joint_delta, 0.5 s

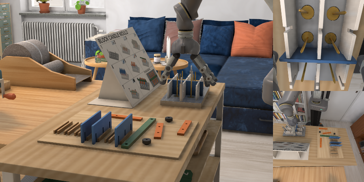R joints -13 33 -42 113 16 53 112, 516 -178 861, -1 -1 -100, -99 -16 1, 152, tips 0 -92 176, 30 115 165, 0 89 179, -30 115 165. Torso joints 696. Camera -26 1428 1264, 41 -87 -26, -90 -43 -1

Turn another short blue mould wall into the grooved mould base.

R410432491521428523504500t500500500i500509492m500501499r500509492
